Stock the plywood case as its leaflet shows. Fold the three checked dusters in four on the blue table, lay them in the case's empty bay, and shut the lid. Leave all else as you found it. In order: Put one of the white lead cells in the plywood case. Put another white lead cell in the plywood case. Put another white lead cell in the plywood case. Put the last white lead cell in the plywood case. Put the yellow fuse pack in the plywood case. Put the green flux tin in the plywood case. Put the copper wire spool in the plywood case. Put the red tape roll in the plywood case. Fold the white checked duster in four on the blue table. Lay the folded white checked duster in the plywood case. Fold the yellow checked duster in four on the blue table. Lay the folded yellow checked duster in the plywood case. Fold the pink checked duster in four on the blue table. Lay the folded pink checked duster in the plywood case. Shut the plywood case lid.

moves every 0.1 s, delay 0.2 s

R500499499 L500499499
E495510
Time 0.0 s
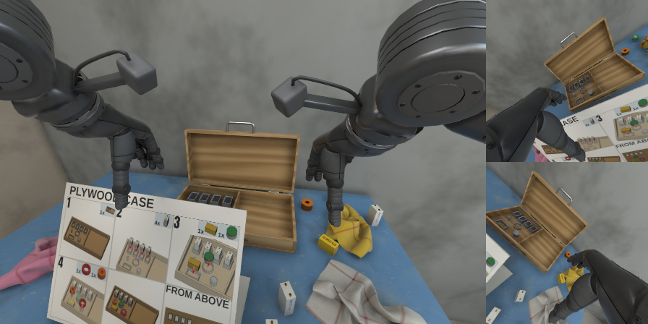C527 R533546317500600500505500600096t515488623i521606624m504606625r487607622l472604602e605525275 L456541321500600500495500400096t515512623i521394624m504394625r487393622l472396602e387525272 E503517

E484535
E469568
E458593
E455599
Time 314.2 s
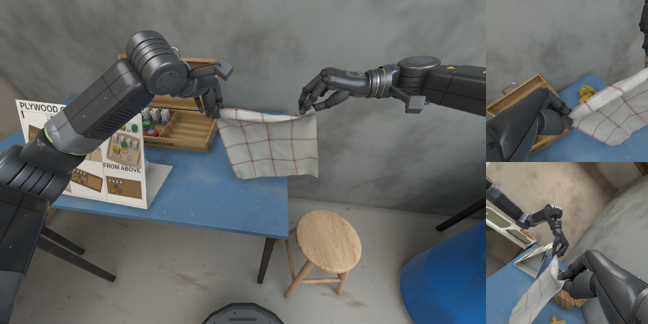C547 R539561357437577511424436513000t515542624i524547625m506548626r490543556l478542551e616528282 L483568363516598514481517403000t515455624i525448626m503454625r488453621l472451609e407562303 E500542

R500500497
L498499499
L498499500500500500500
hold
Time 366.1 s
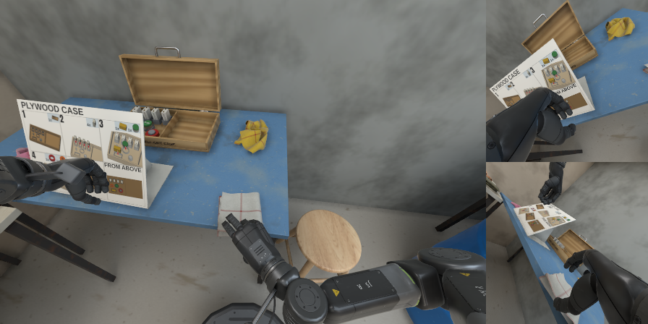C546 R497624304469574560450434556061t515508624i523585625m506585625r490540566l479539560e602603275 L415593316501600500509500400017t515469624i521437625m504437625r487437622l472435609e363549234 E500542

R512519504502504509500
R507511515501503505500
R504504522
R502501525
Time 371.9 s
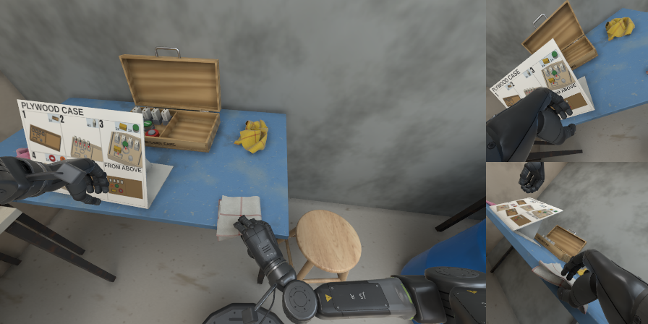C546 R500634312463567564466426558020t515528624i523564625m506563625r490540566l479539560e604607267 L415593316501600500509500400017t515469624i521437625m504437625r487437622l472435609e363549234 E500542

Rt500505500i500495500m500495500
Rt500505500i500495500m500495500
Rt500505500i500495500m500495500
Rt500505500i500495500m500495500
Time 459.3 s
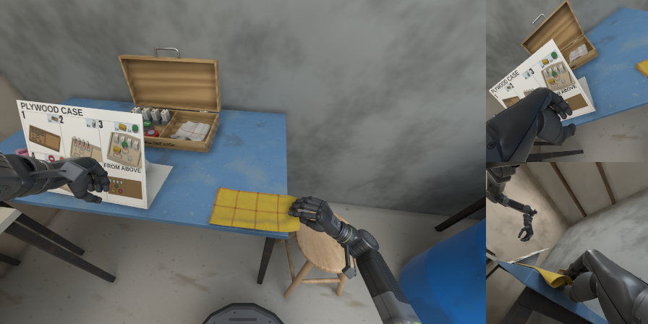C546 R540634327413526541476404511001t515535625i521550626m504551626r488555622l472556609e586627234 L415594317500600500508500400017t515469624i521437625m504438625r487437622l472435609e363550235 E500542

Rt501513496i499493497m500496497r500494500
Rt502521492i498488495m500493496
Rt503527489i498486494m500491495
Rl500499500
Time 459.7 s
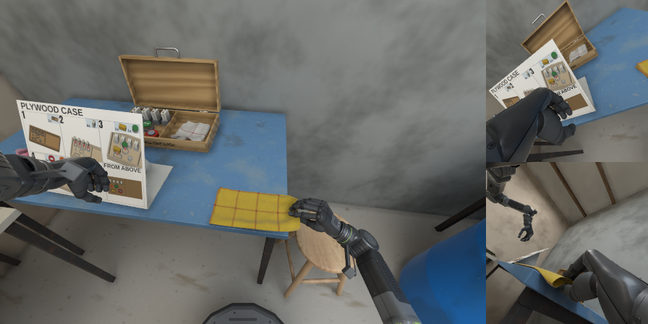C546 R540634327413526541476404511000t515535625i521549625m504551626r488548622l473550609e586627234 L415594317500600500508500400017t515469624i521437625m504438625r487437622l472435609e363550235 E500542

hold
Rm502491496
hold
hold
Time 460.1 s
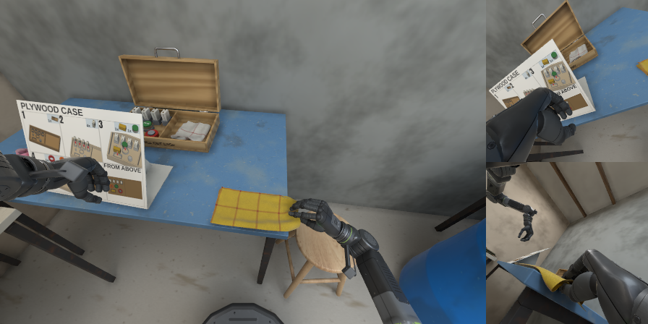C546 R540634327413526541476404511000t514536625i520548625m503549625r488547622l473549609e586627234 L415594317500600500508500400017t515469624i521437625m504438625r487437622l472435609e363550235 E500542

R497494501499500494500
R492489502498500487500
R489485502498500482500
R487485502498500482500t504524491i499489495e527487499
R489485502497500482500t503521492i499490496m501494497
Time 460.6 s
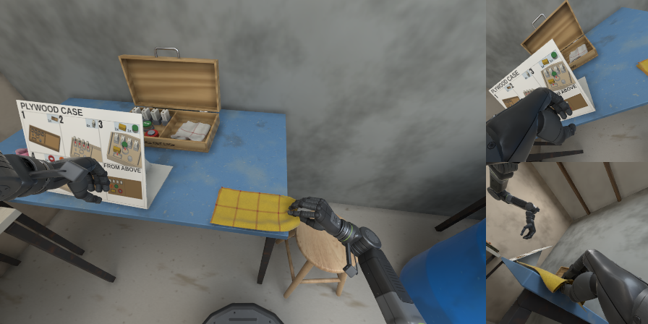C546 R539633327415534541468406512000t514536625i520548625m503549626r488547622l473549609e589625233 L415594317500600500508500400017t515469624i521437625m504438625r487437622l472435609e363550235 E500542

R490485503497500482500t504524491i499489495m501493496
R489485502498500483500t504526490i500487495
R488486502498500483500t504523491i501487495
R488486502498500482500t505524490i502486494
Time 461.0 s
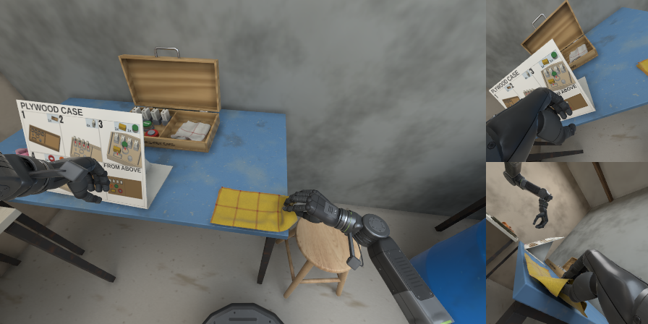C546 R534628328426556539446417515000t513537625i519549625m503550626r488547622l473549609e600620234 L415593317500600500508500400017t515469624i521437625m504438625r487437622l472435609e363550235 E500542

R488486502497500482500
R487485502497500482500t503525490m501492496
R486485502498500483500i494490496
R484484503498500483500
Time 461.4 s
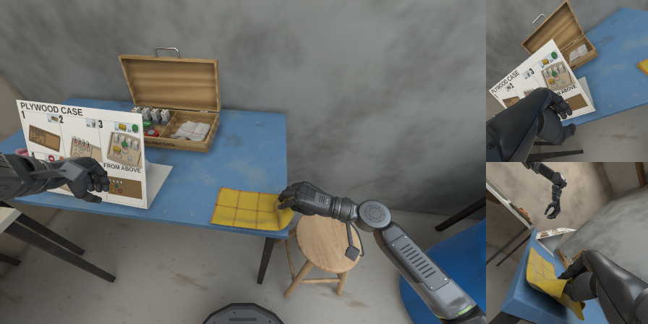C546 R529623328442573537427434518000t514538624i526546624m503549625r488547622l473549609e611610242 L415593317500600500508500400017t515469624i521437625m504438625r487437622l472435609e363550235 E500542

R482485502497500483500
R480484503497500482500i496487494
R479485503498500482500t504520492i496488495m502493497
R480485504498501482500t504522491i498486494
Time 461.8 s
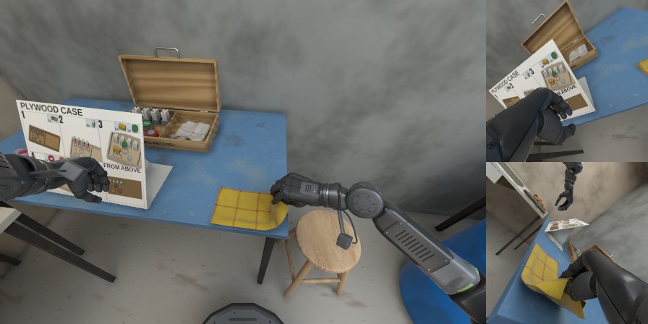C546 R524618329461586534414453519000t513540624i523549625m503549626r488547622l473549609e615602255 L415593317500600500508500400017t515469624i521437625m504438625r487437622l472435609e363550235 E500542

R479486504498501482500t505523491m502492496
R478488504497500482500t505521492
R477491503497500482500t506519493i503487495m501492496
R478496503497500482500t505517494i502488496m500493496
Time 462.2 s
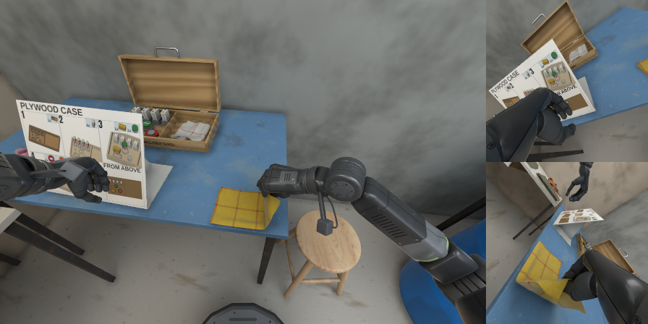C546 R516613330484594531405477521000t511540624i517550625m504550627r488547622l473549609e607601272 L415593317500600500508500400017t515469624i521437625m504438625r487437622l472435609e363550235 E500542

R478501503498500483500t504515495i500490496m500493496
R477506503498500483500t503513496i498491497
R478509502498500482500t504511497i500491497
R478511502498500482500t504512496
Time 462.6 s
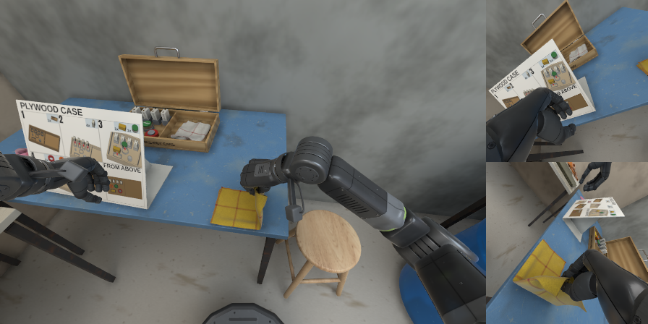C546 R508611331508596528402502521000t512540624i521550626m503551627r488547622l473549609e593597288 L415594317500600500508500400017t515469624i521437625m504438625r487437622l472435609e363550235 E500542

R481511502498500483500t504515495i499490496
R488507501499500489500t503513496i498491497
Rt503515495i498490496
R501499500500500500500t503513496
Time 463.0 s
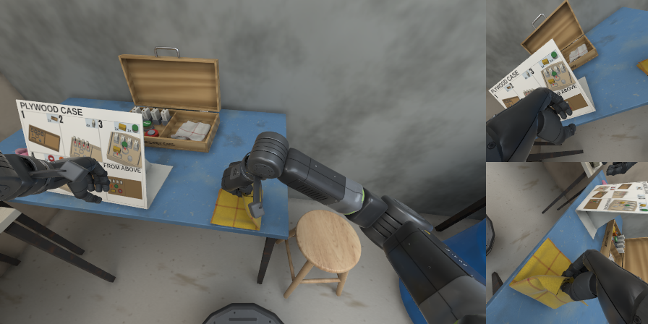C546 R500616332531592525406526521000t513539624i522550626m503551627r488547622l473549609e577593298 L415594317500600500508500400017t515469624i521437625m504438625r487437622l472435609e363550235 E500542

Rt503512496i499492497m501494497
hold
R500500499
hold
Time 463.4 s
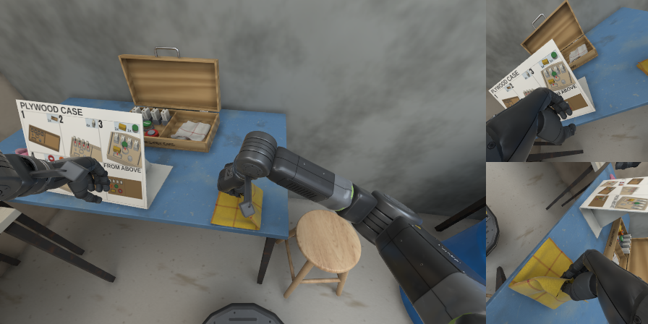C546 R499616333535591524407530521000t513539625i521550625m503551627r488547622l473549609e575592299 L415593317500600500508500400017t515469624i521437625m504438625r487437622l472435609e363550235 E500542

R493503500499500495500
R484507502498500488500e471485514
R478512503498500483500e460476519
R478515503498500481500i499491497e458478516
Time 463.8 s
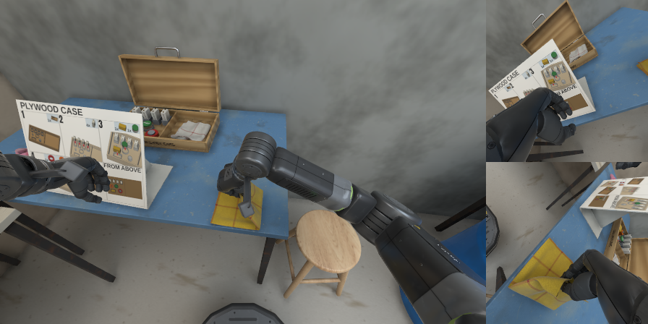C546 R498617333536590524408532521000t513539624i521550625m503550627r488547622l473549609e573592300 L415593317500600500508500400017t515469624i521437625m504438625r487437622l472435609e363550235 E500542

R481519502498500482500t504515495i499490496m501493497
R483521502498500484500t504518493i499489495m501492496
R485524501498500486500t504520493i498487495e461493500
R486525501498499487500t504522491i497486494m501491495e464490500
